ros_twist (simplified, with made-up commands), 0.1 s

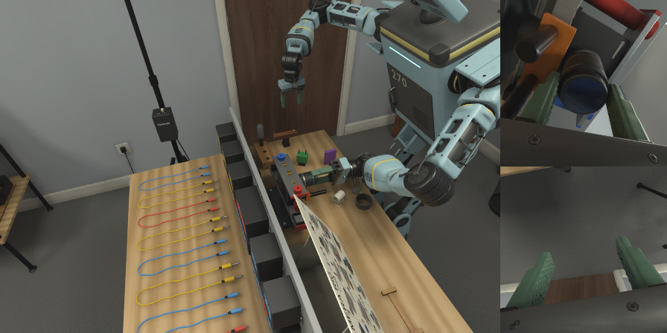R 426 -344 124, 0 0 -100, 100 7 0, 69. L 514 139 114, 100 -1 1, -1 26 97, 51. Base. Camera 857 885 937, -12 -73 -68, -97 24 -9

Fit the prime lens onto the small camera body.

right_twist: {linear: {x: 0.000, y: 0.000, z: 0.000}, angular: {x: 0.00, y: 0.00, z: 0.00}}
right_gripper: {position: 0.069}
left_twist: {linear: {x: 0.013, y: 0.002, z: 0.007}, angular: {x: 0.00, y: 0.00, z: 0.00}}
left_gripper: {position: 0.041}
cmd_vel: {linear: {x: 0.000, y: 0.000}, angular: {z: 0.00}}
